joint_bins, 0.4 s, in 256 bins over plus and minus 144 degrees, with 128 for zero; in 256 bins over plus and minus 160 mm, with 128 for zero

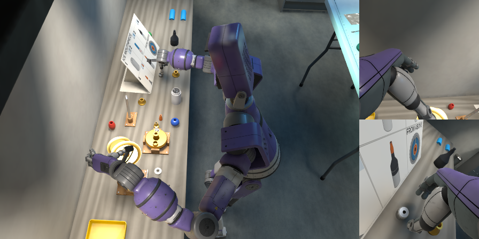R joints 32 52 -11 65 17 -77 82, 403 -628 61, 0 1 -100, 1 -100 -1, 56, tips 15 11 124, 23 83 126, 6 82 125, -10 40 66. L joints 79 66 -37 101 97 -63 51, 518 231 475, 7 -76 -64, -100 -9 0, 96, tips 15 12 123, 21 -106 124, 4 -106 125, -13 -107 122. Torso joints 510. Base. Camera 234 832 1522, 2 -59 -81, -100 -6 2

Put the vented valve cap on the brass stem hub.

130 127 127 127 127 128 128 149 128 128 128 128 128 128 128 128 128 128 128 128 128 128 128 128 128 128 128 255 128 128 128 128 128 128 128 128 128 128 128 128 128 128 128 128
